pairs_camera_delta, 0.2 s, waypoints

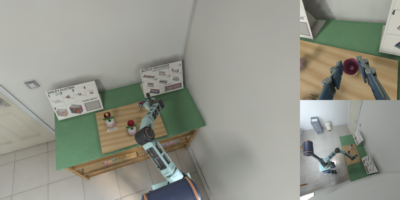R -73 29 1569, -51 -1 86, 68 -62 39, 39. Camera 1522, 0 -53 -85

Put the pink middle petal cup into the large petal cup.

position x=-17 y=+24 z=-42 rotation rx=-0.2 ry=-4.6 rz=-7.2 grip=-1
